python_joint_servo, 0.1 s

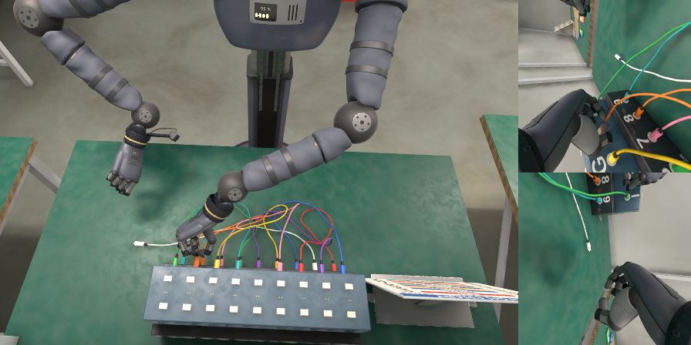R joints 32 74 -94 117 -22 -70 68, 366 -431 909, 17 -67 -72, 97 24 0, 10, tips 18 30 106, 18 64 107, 6 44 74, -10 40 66, -21 39 60. L joints 53 -4 -89 60 21 -31 -18, 577 -184 926, 69 4 -72, 3 100 8, 0, tips 18 -36 107, 19 -53 109, 7 -45 63, -10 -43 56, -22 -42 51. Torso joints 869. Base. Camera 791 -37 1760, -49 1 -87, -2 100 2
right.servo_j([0.552, 1.284, -1.638, 2.046, -0.387, -1.225, 1.191])
right.gripper.move(0.010)
right.move_thumb(0.018, 0.030, 0.106)
right.move_index(0.018, 0.064, 0.107)
right.move_middle(0.006, 0.044, 0.074)
right.move_ring(-0.010, 0.040, 0.066)
right.move_little(-0.021, 0.039, 0.060)
left.servo_j([0.923, -0.073, -1.546, 1.050, 0.373, -0.546, -0.313])
left.gripper.move(0.000)
left.move_thumb(0.018, -0.036, 0.107)
left.move_index(0.019, -0.053, 0.109)
left.move_middle(0.007, -0.045, 0.063)
left.move_ring(-0.010, -0.043, 0.056)
left.move_little(-0.022, -0.042, 0.051)
torso.move(0.869)
base.move(0.000, 0.000, 0.000)

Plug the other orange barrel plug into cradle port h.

right.servo_j([0.554, 1.281, -1.637, 2.041, -0.382, -1.223, 1.187])
left.servo_j([0.936, -0.081, -1.551, 1.013, 0.404, -0.522, -0.334])
left.move_thumb(0.020, -0.056, 0.094)
left.move_index(0.023, -0.034, 0.094)
left.move_ring(-0.011, -0.044, 0.055)
left.move_little(-0.021, -0.041, 0.051)
